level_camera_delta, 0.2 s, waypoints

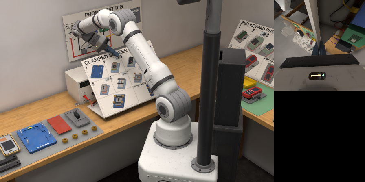R -139 728 1645, 77 63 -6, -45 61 66, 3. Base. Camera 976, -2 50 87, 100 4 0

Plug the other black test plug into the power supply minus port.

R508502488507500505497 B500500500
